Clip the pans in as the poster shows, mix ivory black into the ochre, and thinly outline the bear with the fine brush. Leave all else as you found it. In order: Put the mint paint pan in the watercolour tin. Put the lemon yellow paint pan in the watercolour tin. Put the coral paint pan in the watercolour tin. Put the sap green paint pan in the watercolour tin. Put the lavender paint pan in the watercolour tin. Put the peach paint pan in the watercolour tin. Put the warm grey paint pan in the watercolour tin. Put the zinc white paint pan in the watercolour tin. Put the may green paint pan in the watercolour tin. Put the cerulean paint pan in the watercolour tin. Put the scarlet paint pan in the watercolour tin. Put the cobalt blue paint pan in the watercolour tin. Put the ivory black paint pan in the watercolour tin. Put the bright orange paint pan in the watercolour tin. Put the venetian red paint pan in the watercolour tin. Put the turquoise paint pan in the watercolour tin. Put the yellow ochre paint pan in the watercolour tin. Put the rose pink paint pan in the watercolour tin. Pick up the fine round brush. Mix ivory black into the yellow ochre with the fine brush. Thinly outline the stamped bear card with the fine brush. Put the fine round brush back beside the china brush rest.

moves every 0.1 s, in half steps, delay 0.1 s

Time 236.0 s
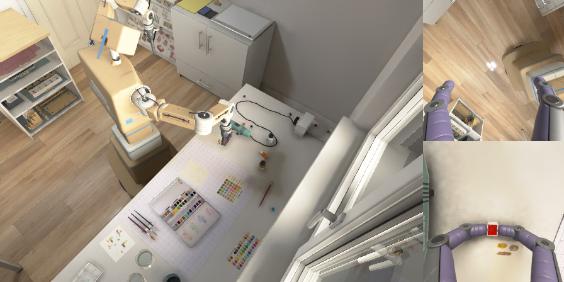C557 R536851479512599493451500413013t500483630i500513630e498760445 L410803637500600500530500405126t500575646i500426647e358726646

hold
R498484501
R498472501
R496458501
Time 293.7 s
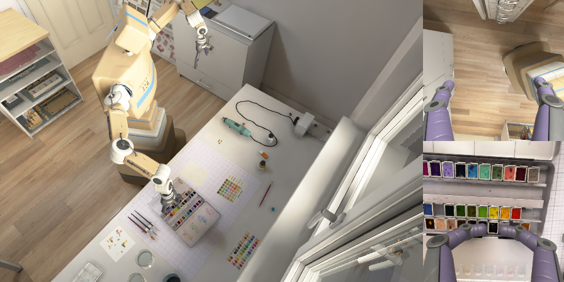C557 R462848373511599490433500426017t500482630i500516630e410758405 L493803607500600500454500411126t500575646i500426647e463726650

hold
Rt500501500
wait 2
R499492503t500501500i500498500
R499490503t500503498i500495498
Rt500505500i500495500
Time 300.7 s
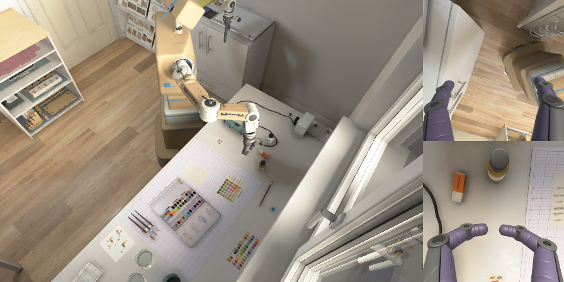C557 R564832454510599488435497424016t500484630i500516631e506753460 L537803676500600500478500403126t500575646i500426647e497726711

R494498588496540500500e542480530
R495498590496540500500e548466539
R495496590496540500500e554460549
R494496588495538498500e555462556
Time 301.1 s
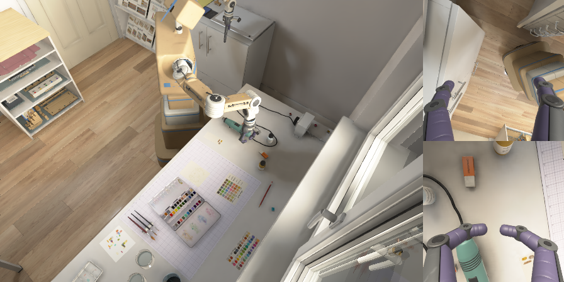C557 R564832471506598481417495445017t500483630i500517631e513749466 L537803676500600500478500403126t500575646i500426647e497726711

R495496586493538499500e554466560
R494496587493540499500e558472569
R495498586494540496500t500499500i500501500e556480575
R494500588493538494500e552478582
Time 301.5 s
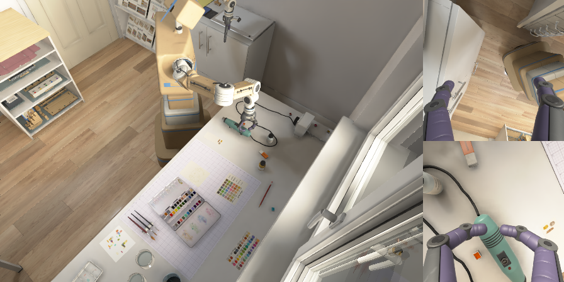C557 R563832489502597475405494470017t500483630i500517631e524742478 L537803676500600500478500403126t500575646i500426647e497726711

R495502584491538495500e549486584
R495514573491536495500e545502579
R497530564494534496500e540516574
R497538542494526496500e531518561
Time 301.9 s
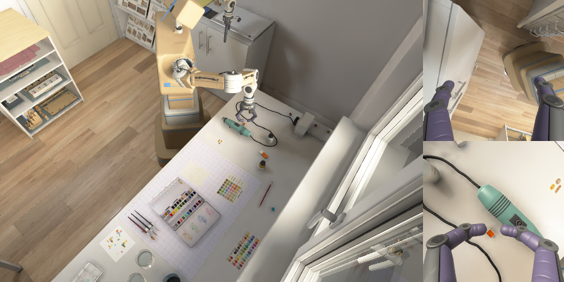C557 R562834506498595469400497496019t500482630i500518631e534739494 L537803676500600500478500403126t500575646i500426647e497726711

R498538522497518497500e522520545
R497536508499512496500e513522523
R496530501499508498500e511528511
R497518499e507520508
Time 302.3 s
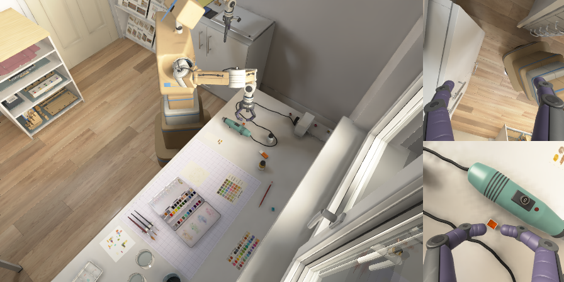C557 R562842512495594466401499511019t500482630i500518631e538743503 L537803676500600500478500403126t500575646i500426647e497726711

hold
hold
hold
R498500501t500502499i500498499
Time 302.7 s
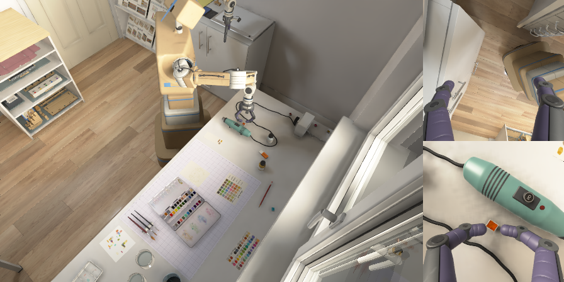C557 R562845512495594466401499513019t500482630i500518631e539745504 L537803676500600500478500403126t500575646i500426647e497726711

R498504501
R499504498t500505500i500495500
R499504498t500501500i500499500
R499504498i500499500
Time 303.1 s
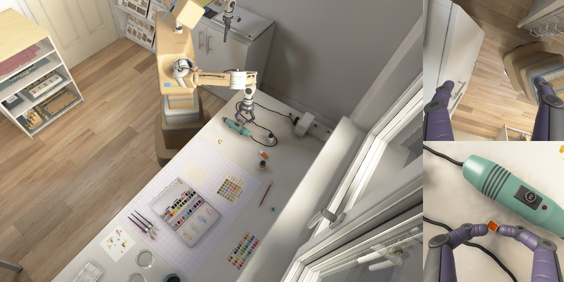C557 R562846512495594466401499513013t500485630i500515630e539746504 L537803676500600500478500403126t500575646i500426647e497726711

R499506498t500503500i500495500
R499510498i500495500
R500512500t500504500
R505510496t500504500i500495500
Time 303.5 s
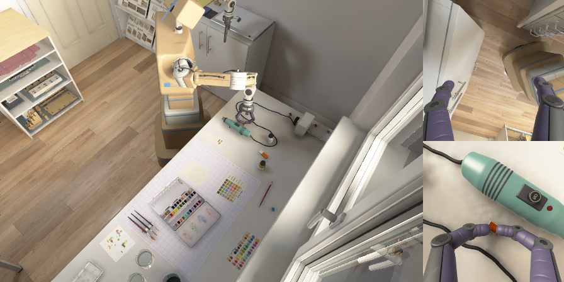C557 R563848511495594466401499513005t500488630i500511630e540748504 L537803676500600500478500403126t500575646i500426647e497726711

R513504488i500495500
R519500482t500503500i500495500
R522500478t500503500i500496500
R523500478t500503500
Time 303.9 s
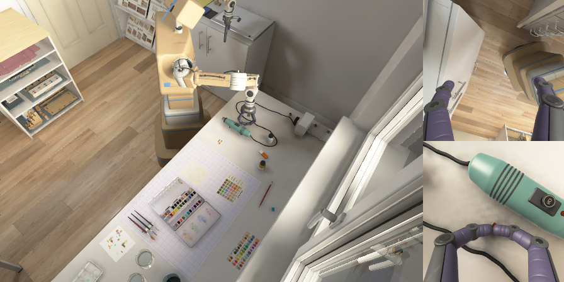C557 R566849509495594466401499513000t500492629i500506630e540748504 L537803676500600500478500403126t500575646i500426647e497726711

R524500480t500499500i500499500
R526500479t500499500i500498499
R526500479499500498500
R523500478t500501500e503518503
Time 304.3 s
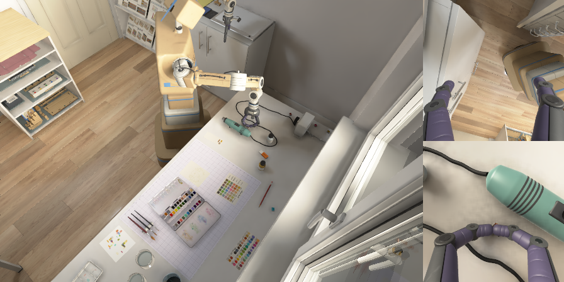C557 R571849505495594466401499513000t500492629i500506630e540749504 L537803676500600500478500403126t500575646i500426647e497726711

R523498478e503518503
R523498478e503520503
R524500480e506512510
R524500480e506514515
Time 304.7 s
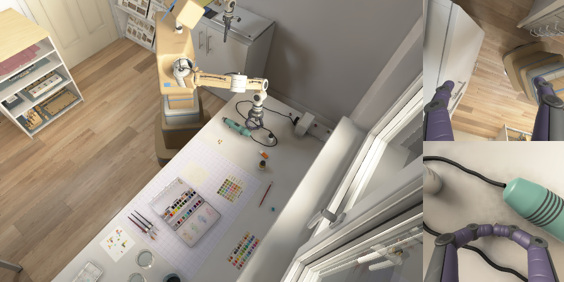C557 R577849501495594466401499513000t500492629i500506630e541752504 L537803676500600500478500403126t500575646i500426647e497726711

R526498479e506518515
R523498478e504522511
R523498478e506522515
R523498478
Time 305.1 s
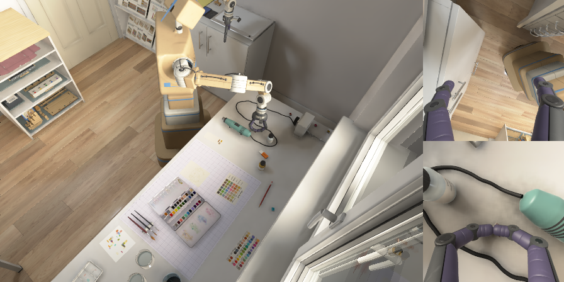C557 R582849497495594466401499513000t500492629i500506630e541755506 L537803676500600500478500403126t500575646i500426647e497726711

R524498480
R522498480
R522498480e507534529
R514492486e506526521
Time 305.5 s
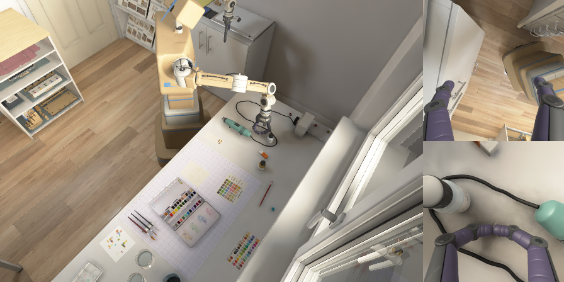C557 R588849492495594466401499513000t500492630i500506630e543760511 L537803676500600500478500403126t500575646i500426647e497726711

R502486495
R497484499t500499500i500500499
R496488500t500496500i500504500
R496490500t500493501i500509500
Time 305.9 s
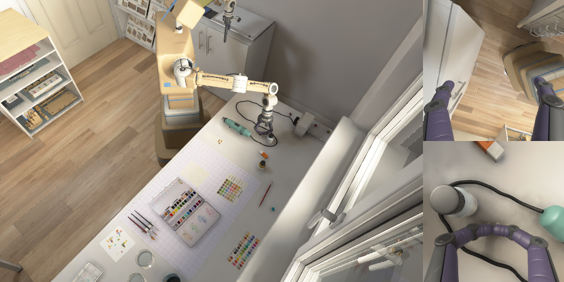C557 R589847491495594466401500513000t500491630i500506630e543760511 L537803676500600500478500403126t500575646i500426647e497726711

R496490500t500495500i500507500
R496490500t500493500i500509500
R494490500
hold
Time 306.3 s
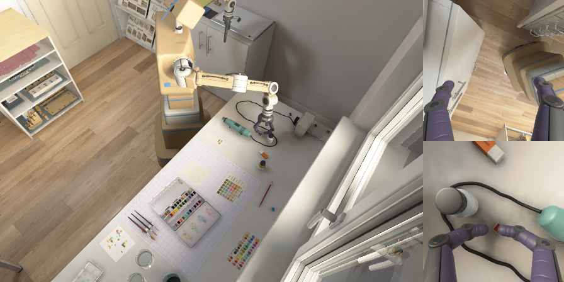C557 R589846491495594466401500513015t500484630i500515630e543759511 L537803676500600500478500403126t500575646i500426647e497726711

hold
hold
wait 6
R494490500503488503500
R494486500508476503500t500499500
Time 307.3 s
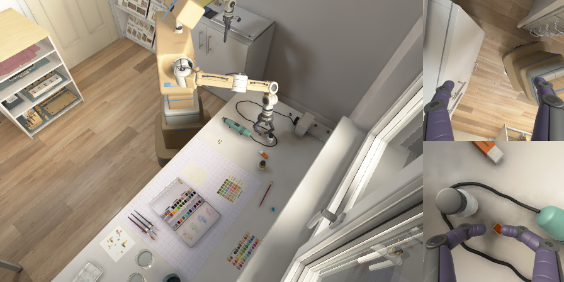C557 R589845491495594466401500513020t500481630i500518630e543758510 L537803676500600500478500403126t500575646i500426647e497726711

R494484500510466504500
R492488501510464504500i500501500
R492490501511462506500
R494494500512460504500t500499500e487492467
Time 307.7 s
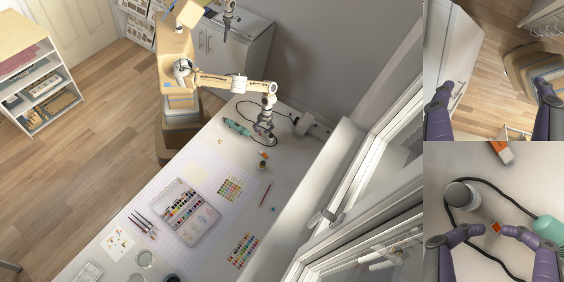C557 R589843492499596471400496492021t500480630i500518630e541753504 L537803676500600500478500403126t500575646i500426647e497726711

R493498503512462502500i500501500
R493500503510462503500
R493500503510462503500e490504474
R493502503509460501500t500499500i500501500e487514467
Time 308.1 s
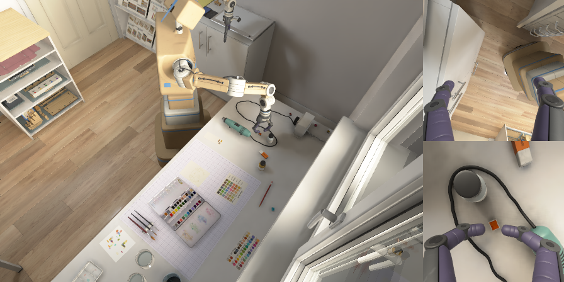C557 R588843492503598479407495465023t500480630i500519630e538751496 L537803676500600500478500403126t500575646i500426647e497726711

R493504503509462501500
R493506503508462499500i500501500
R494506502508466499500
R496506500506472498500e491514482
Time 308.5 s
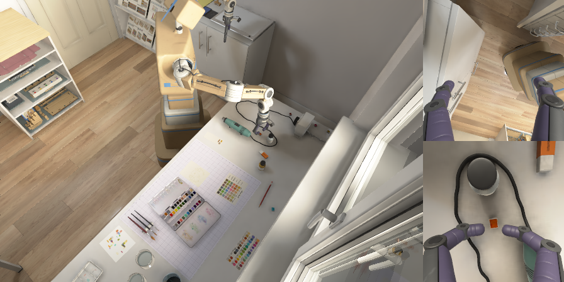C557 R587844493508599486420498440025t500479630i500520630e534752489 L537803676500600500478500403126t500575646i500426647e497726711

R497504499504484499500
hold
hold
hold
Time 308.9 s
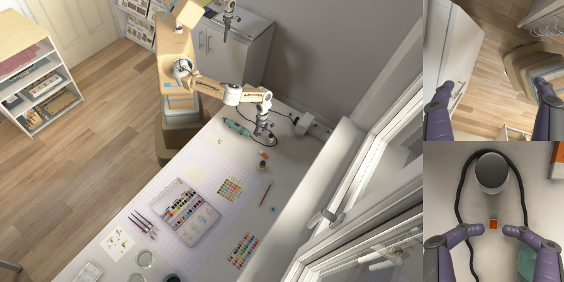C557 R587846493510599490429500430025t500479630i500521630e533754486 L537803676500600500478500403126t500575646i500426647e497726711

R496496501
R496498501
R496510501
R496522501500498500500
R498524501
R498518501
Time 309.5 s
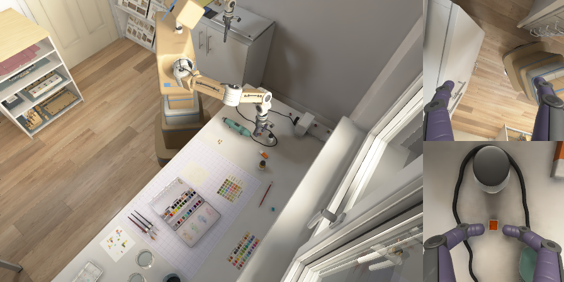C557 R587848493510599490429500430025t500479630i500521630e533755486 L537803676500600500478500403126t500575646i500426647e497726711

R497508499
hold
hold
Rt500505500i500495500
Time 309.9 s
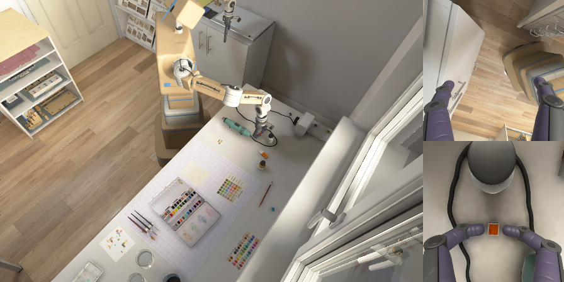C557 R587851493510599490429500429025t500479630i500521630e533757486 L537803676500600500478500403126t500575646i500426647e497726711

hold
Rt500505500i500495500
Rt500503500i500495500
R496498501t500502500i500495500
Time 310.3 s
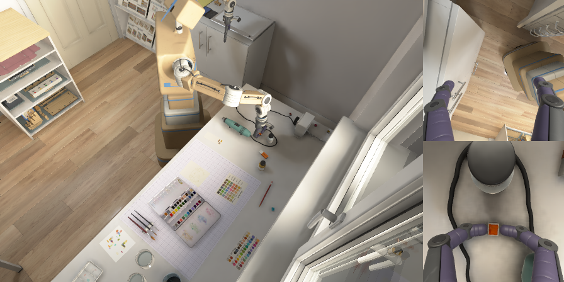C557 R587851493510599490429500429016t500484630i500516630e533757486 L537803676500600500478500403126t500575646i500426647e497726711

Rt500503500i500495500
Rt500499499i500499499
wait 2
Rt500502500i500498500
R498496501i500498500
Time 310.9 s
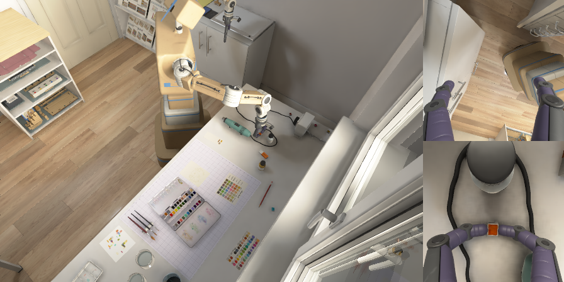C557 R587851493510599490429500429013t500484630i500514631e533757486 L537803676500600500478500403126t500575646i500426647e497726711

hold
Ri500498499
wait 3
R500496500
hold
R498498501
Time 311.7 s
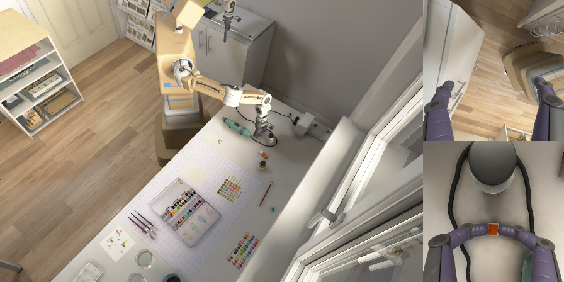C557 R587851493510599490429500429012t500485630i500514631e533757487 L537803676500600500478500403126t500575646i500426647e497726711

hold
hold
R496478501
R498460501
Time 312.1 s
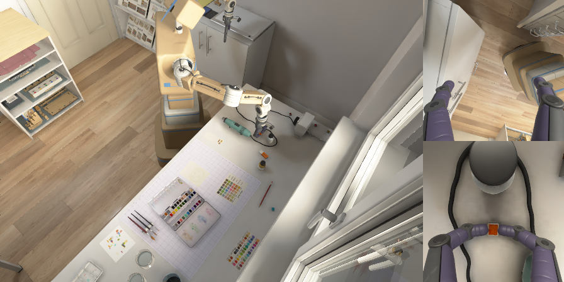C557 R587851493510599490429500429012t500485630i500514631e533757487 L537803676500600500478500403126t500575646i500426647e497726711

R498452501
R496456501
R496472501
hold
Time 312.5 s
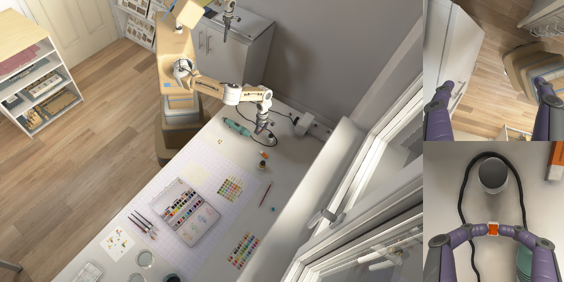C557 R587843493510599490429500429012t500485630i500514631e532752485 L537803676500600500478500403126t500575646i500426647e497726711

hold
hold
B499498499
B494492494
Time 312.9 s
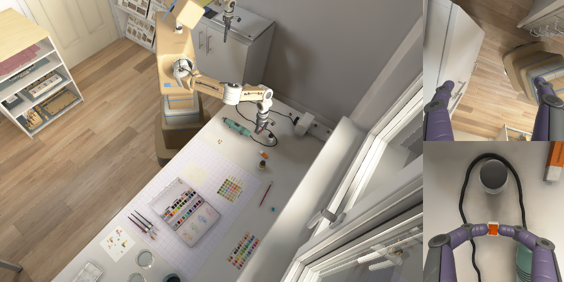C557 R587842493510599490429500429012t500485630i500514631e532752486 L537803676500600500478500403126t500575646i500426647e497726711

B487482488
B480472481
B474464475
B468458470
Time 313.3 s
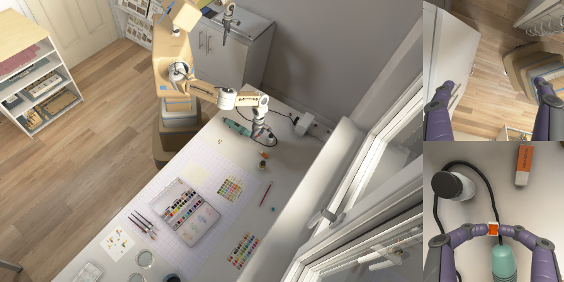C557 R578842479509599489426500432012t500485630i500514631e525752476 L536803664500600500474500404126t500575646i500426647e496726702

B464454467
B462450465
B461448464
B462450465
